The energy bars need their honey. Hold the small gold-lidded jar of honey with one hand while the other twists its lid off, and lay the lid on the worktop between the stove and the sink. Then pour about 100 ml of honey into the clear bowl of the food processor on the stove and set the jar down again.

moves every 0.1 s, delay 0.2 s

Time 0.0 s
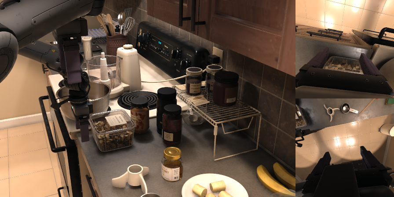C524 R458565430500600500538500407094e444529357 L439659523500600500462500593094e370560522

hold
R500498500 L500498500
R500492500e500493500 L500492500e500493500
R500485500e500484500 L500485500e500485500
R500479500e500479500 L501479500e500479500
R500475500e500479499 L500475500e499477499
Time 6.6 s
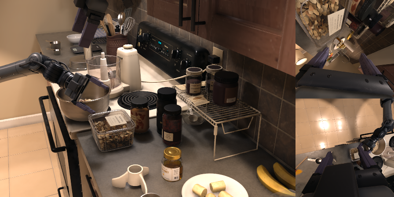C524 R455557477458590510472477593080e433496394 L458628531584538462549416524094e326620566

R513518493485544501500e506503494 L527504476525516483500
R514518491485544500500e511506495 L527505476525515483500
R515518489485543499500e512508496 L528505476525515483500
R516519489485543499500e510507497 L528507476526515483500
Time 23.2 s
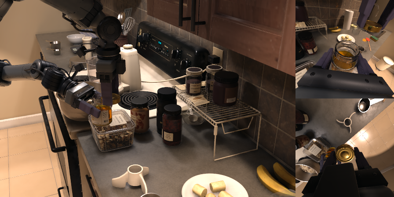C524 R474604478500600500482500402057e442506409 L465621501586535462460500409069e348614571

R499545511 L494483565500482500500
R499555514 L496481565500482500500
R500559516 L497481564500482500500
R499562516 L497482565500482500500
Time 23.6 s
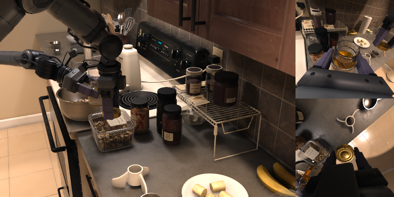C524 R473620482500600500482500402057e447513415 L460614529593534484483500401069e331598579

R499562515e518547522 L497482566499482499500
R499558513e519550516 L497485567498483499500
R499554510e514547514 L498487566496484499500
R500549507e509542512 L498491566495485498500
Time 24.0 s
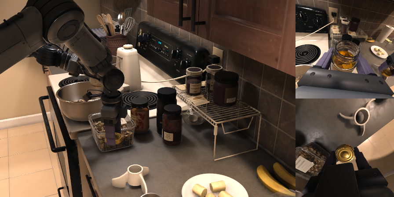C524 R473647488499600500482499402057e454531426 L458607558594534509510499401069e322581581

R500543503e508539507 L499494564494487497500
R501532500e506529503 L500497563492489497500
R501522500e503519502 L501499562491489496500
R500514501 L501500562490490495500
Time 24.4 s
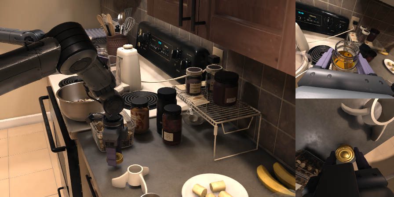C524 R472667491500600500482500402057e459550431 L457604586591533526530489405069e319571581

R500509500 L502501562490491495500
R500505500 L502502563490490496500
R501501500500500500521 L502503560490490496500
L501502554491492496500
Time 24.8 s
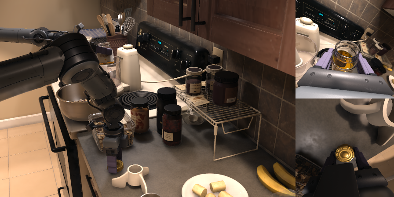C524 R472673491500600500482500402057e460556432 L457604611589531533541475412069e320574582

L501501545493493496500
L501500531495495497500
L501500518497497499500
L501500509
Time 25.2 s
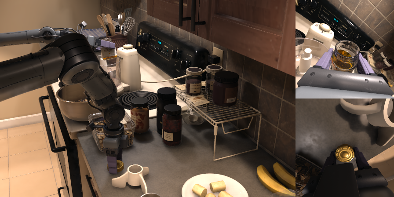C524 R472673491500600500482500402057e460557432 L457606636586531540550460424069e326584582

hold
hold
L500499499
hold
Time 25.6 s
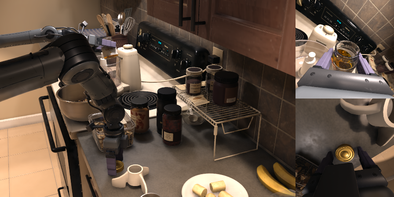C524 R473673491500600500482500402078e460557432 L458606640585531541552458425069e328586582

hold
hold
hold
R500494501 L502500498496500497500
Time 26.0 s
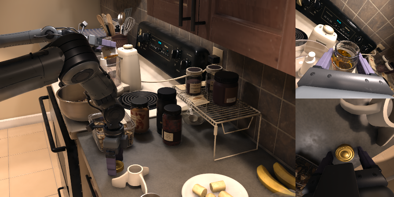C524 R473673491500600500482500402078e460557432 L458606640585531541551458425069e328586582

R500485501 L505501496493500495500
R500473500 L509502493488500492500
R500462499 L510502491484500489500
R501453499 L507502493482500487500
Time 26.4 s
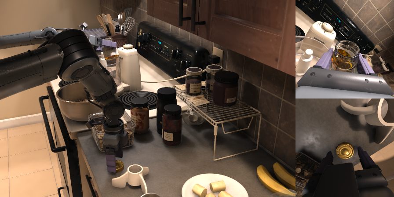C524 R472670491500600500482500402078e460554431 L459607639587530540550452427069e329587582

R500451495 L504502496482500487500
R499453483 L502501499482500487500
R500458468 L501502499481500488500
R500467455 L500504499481500488500
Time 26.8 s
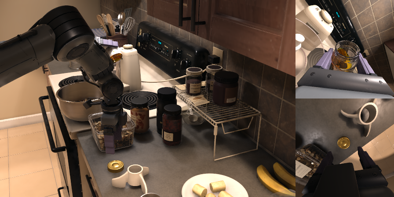C524 R472648489500600500482500402078e459541426 L462608636592522532537424446069e330592580

R499475448 L500503500482500487500
R499478444 L499501501482500487500
R499479444 L499499502481500487500e502513495
R499482450 L499498503481500488500
